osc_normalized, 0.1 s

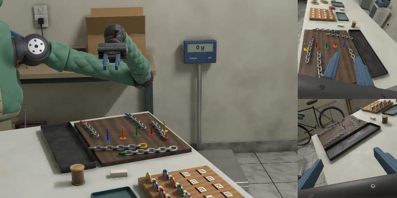R 688 -110 186, 46 80 -39, 85 -53 -7, 110. L 680 387 201, 80 -43 -43, -48 -88 0, 32. Camera 2372 -291 617, -86 42 -29, 45 89 -2

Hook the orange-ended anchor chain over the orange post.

[0.000, -0.001, 0.000, 0.000, 0.000, -0.001, -1.00, 0.005, -0.008, -0.001, 0.000, 0.000, -0.001, 0.41]
